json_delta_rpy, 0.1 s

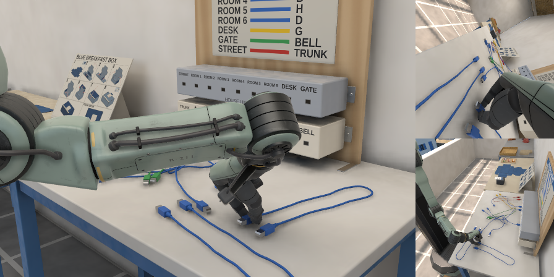R 556 -47 19, 44 8 -89, -4 100 7, 1, tips 17 41 149, 21 70 151, 8 53 79, -13 49 70. Base. Camera 96 -609 366, 53 80 -27, 83 -56 -2

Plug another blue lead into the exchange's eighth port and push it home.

{"arm": {"position": {"x": 0.5, "y": 0.0, "z": 0.3}, "rotation": {"roll": -0.1, "pitch": 3.5, "yaw": -2.8}, "grip": 0.00, "thumb": {"thumb_x": 0.1, "thumb_y": -1.2, "thumb_z": 0.1}, "index": {"index_x": -0.2, "index_y": 0.9, "index_z": 0.5}, "ring": {"ring_x": 0.0, "ring_y": 0.6, "ring_z": -1.0}}}
